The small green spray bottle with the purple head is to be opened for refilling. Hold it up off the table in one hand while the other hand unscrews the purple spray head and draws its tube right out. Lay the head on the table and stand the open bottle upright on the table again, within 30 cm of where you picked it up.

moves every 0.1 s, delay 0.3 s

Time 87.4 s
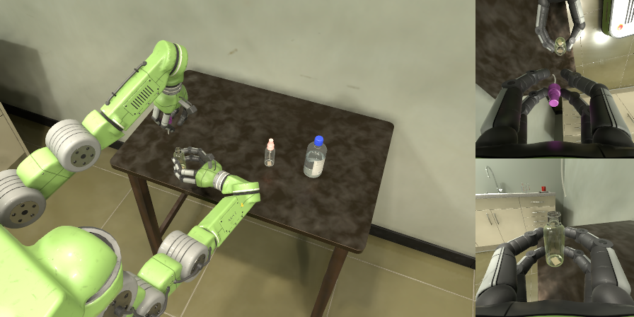C548 R456743465418505557557500582027t519478646i518521646m482521645r482478646e469718366 L451707472485597521425503434015t519516647i518485646m482483647r482516647e406671409

L483510511506536522500m500515494
L484511511506535523500r500486495
L485512510505535525500
L485514509504534526500m500515494
L486515508504533527500
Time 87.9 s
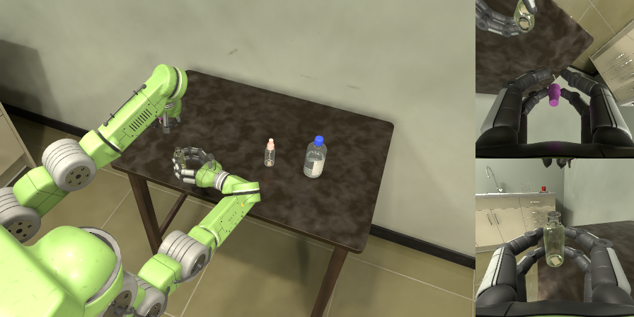C548 R456743465418505557557500582027t519478646i518521646m482521645r482478646e469718366 L442712479474585547404473495015t519516647i518485646m482483647r482516647e402682402

L487515508504532529500
L487516508503531530500m500515494r500485494
L487517508503530531500m500516494
L488518507503529531500
L489518506503528532500
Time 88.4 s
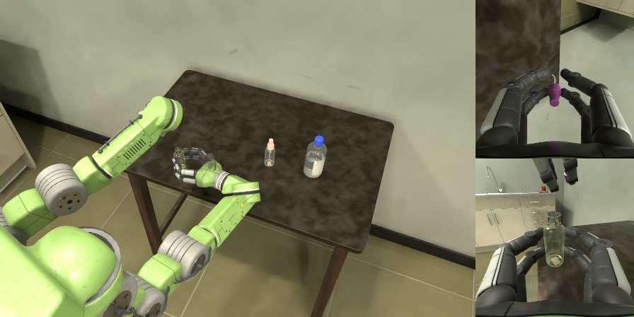C548 R456743465418505557557500582027t519478646i518521646m482521645r482478646e469718366 L435720485471564571448427545015t519516647i518485646m482483647r482516647e395695394

L489519506503527533500
L490521506504527534500
L490522505504526535500m500516493
Ri501467484m501468485r501534484 L491522504505525536500
L491522504505524536500m500517493
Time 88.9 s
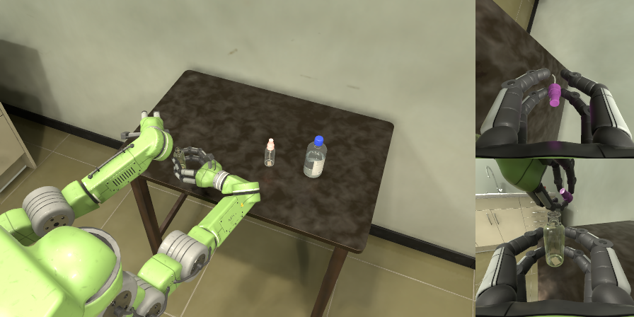C548 R456743465418505557557500582027t519478646i518521646m482521645r482478646e469718366 L430731490479544587525416549015t519516647i518485646m482483647r482516647e384707387

L492523504506523536500r500484494
L492525504506523537500
L493526503507522538500
L493526502508521537500
L495523501508519533500r500484493
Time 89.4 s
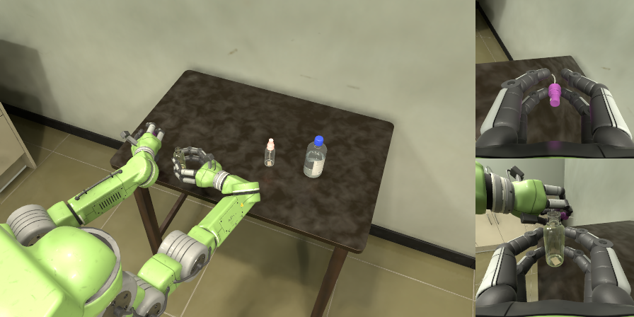C548 R456743465418505557557500582027t519478646i518521646m482521646r482478646e469718366 L427741492493528596583448521015t519516647i518485646m482484646r482516647e374716380

L496519501506515526500
L497516500504509516500
L498515500502504507500r500483493
L499516500m500517493
L500513500
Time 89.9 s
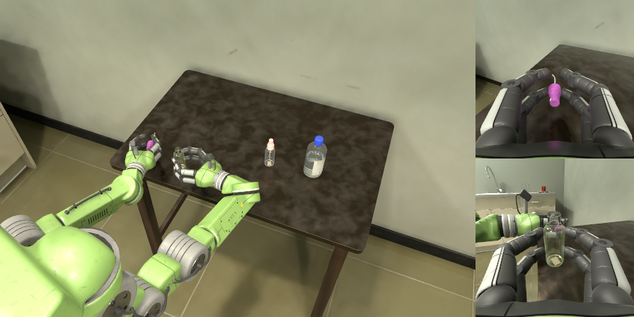C548 R456743465418505557557500582027t519478646i518521646m482521646r482478646e469718366 L425754493511518598599500489015t519516647i518485646m482484646r482516646e367721378

L500509499
L499506499m500518493
L499503499
hold
Lr500482493
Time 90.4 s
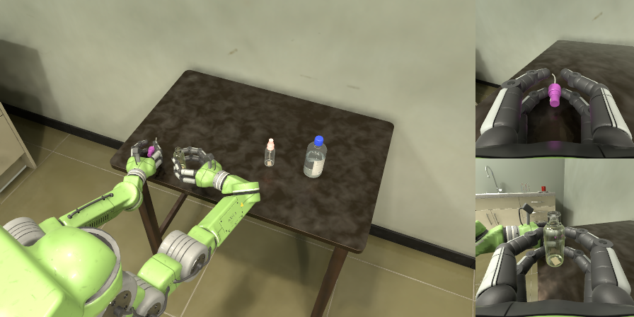C548 R456743465418505557557500582027t519478646i518521646m482521646r482478646e469718366 L425760493511518598599500489015t519516647i518485646m482484646r482516646e368724378

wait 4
L500499500
Rt499524489i501467484m501468485r501534483
hold
Ri501467484m501468485r501534483 L500500499m500519493r500481493
Rt500524489i501467484m501468485r501534484
hold
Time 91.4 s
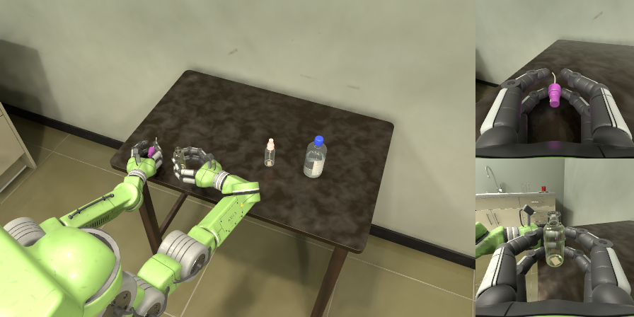C548 R456743465418505557557500582027t518478646i518521646m482521646r482478646e469718366 L425760494511518598599500489015t519516647i518485646m482484646r482516647e368724379

L499501499m500519493
L499502499t500502500i500497500m500516494r500484493
Lt500508500i500491500m500510495r500490494
Lt500513500i500486500m500502496r500497496
Lm500500496r500500496
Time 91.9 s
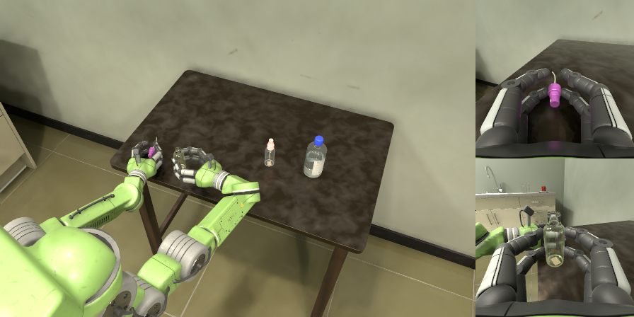C548 R456743465418505557557500582027t518478646i518521646m482521646r482478646e469718366 L425761493511518598599500489017t519517647i518484646m482484647r482516647e368724379

Li500493500m500498497r500502497
Lm500497498r500504499
Lm500495500r500505500
Lm500492502r500507502
R500499499 L499498499m500492503r500508503
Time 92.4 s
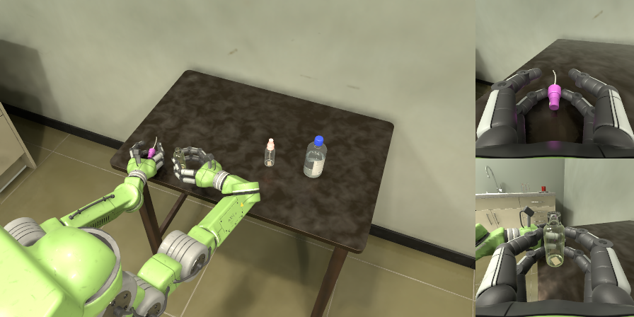C548 R456743465418505557557500582027t518478646i518521646m482521646r482478646e469718366 L425761493511518598599500489042t519529647i518471647m482481643r482520643e368724379

R507500498500504500500 L499494496m500493503r500507503
R516501497500508500500 L498489492
R527503496500512500500 L498482488
R535503495500516500500 L498476487
R538504495500518500500 L499472490
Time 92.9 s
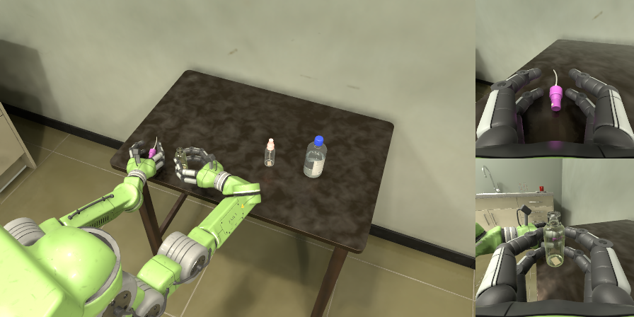C548 R460744465421505561561500579027t518478646i518521646m482521646r482478646e469719364 L425759492511518598599500489042t519529647i518471647m482472646r482528646e367724377

R538504495501519500500 L499471494
R538505496500519500500 L499476496
R537506496500518500500 L498483497
R532509497500515500500 L499491498
R525514497500513500500
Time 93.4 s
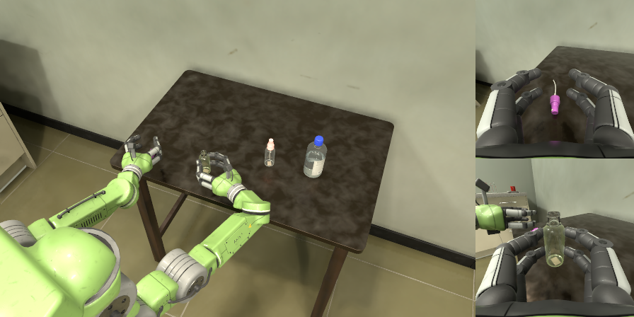C548 R480746463444506582583500556027t518478646i518521646m482521646r482478646e468723354 L425745487511518598599500489042t519529647i518471647m482471647r482529646e364718373

R514517498500508500500 L500499500
R505519498 L499499500
R501515499
R500511500
R499505500500501500500
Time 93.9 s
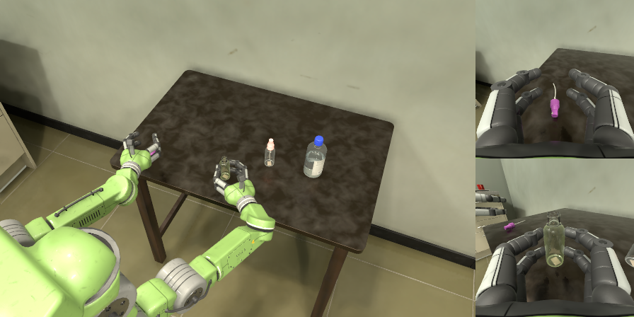C548 R492755462459506591591500541027t518478646i518521646m482521646r482478646e468725351 L425743487511518598599500489042t519529647i518471647m482471647r482529646e364717373

hold
hold
hold
Rt500519492i500475490m500475490r500527489
Rt500507498i500491498m500491498r500510498
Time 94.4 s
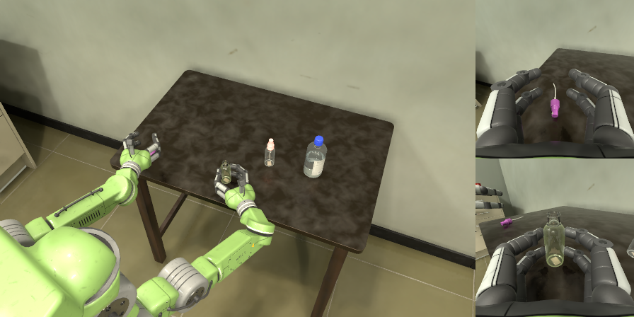C548 R492757462460505592592500540027t518478646i518521646m482521646r482478646e469726352 L425743487511518598599500489042t519529647i518471647m482471647r482529646e364717373

Rt500499500i500501500m500501500r500499500
Rt500499500r500499500
Rt500498500i500501500m500501500r500498500
Rt500498500i500501500m500501500r500498500
Rt500494500i500505500m500505500r500494500
R499499499t500491500i500510500m500510500r500491500
Rt500493500i500509500m500509500
hold
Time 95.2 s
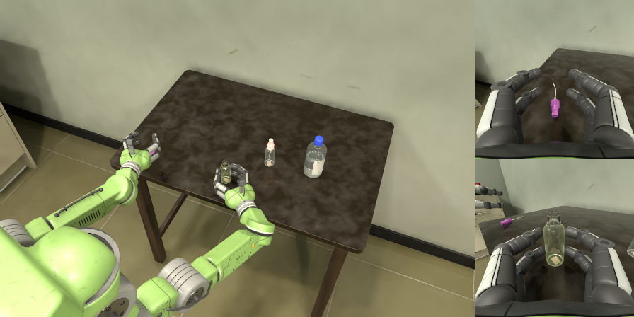C548 R492757462460506592592500540035t518474646i518524646m482525646r482474647e469726352 L425743487511518598599500489042t519529647i518471647m482471647r482529646e364717373

Rm500502500
hold
R500499499
R502499494
R504499487
R507497479
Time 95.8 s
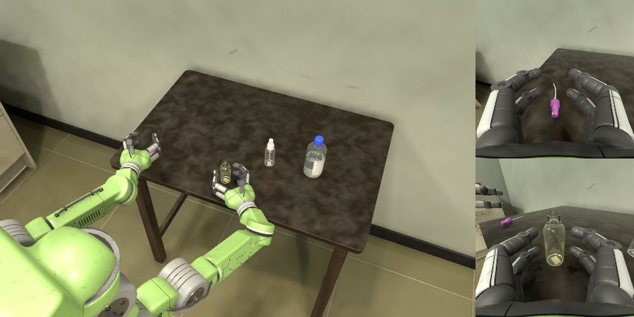C548 R492757462460506592592500540050t518467646i518533646m482533646r482467647e469726351 L425743487511518598599500489042t519529647i518471647m482471647r482529646e364717373

R510494474
R510488474
R509483477
R507483483
R504487488
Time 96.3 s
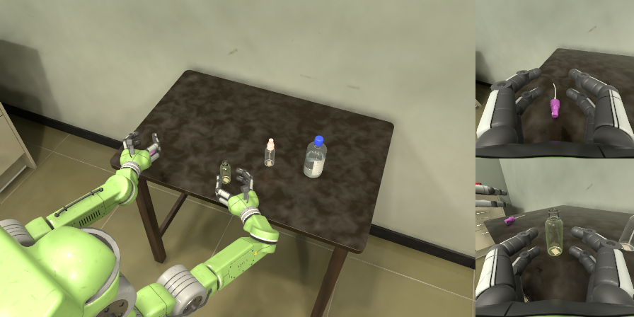C548 R497755452460506592592500540050t518467646i518533646m482533646r482467647e467727345 L425743487511518598599500489042t519529647i518471647m482471647r482529646e364717373

R502493494
hold
R499499499
hold
hold
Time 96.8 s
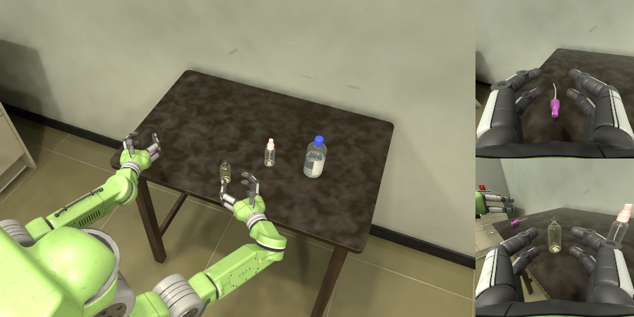C548 R499750446460506592592500540050t518467646i518533646m482533646r482467647e467726342 L425743487511518598599500489042t519529647i518471647m482471647r482529646e364717373

hold
hold
hold
hold
hold
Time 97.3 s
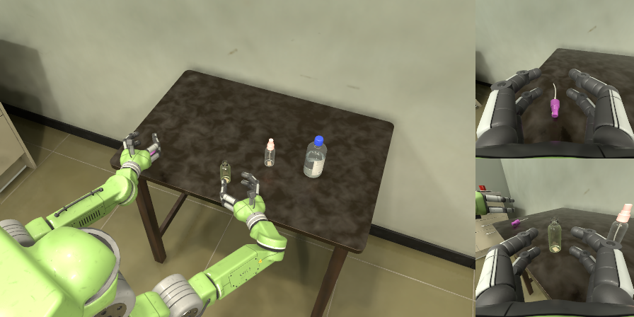C548 R499750446460506592592500540050t518467646i518533646m482533646r482467647e466726341 L425743487511518598599500489042t519529647i518471647m482471647r482529646e364717373

hold
hold
hold
hold
hold
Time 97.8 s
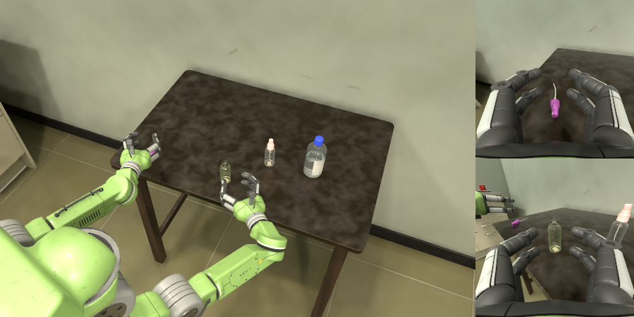C548 R499750446460506592592500540050t518467646i518533646m482533646r482467647e466726341 L425743487511518598599500489042t519529647i518471647m482471647r482529646e364717373

done
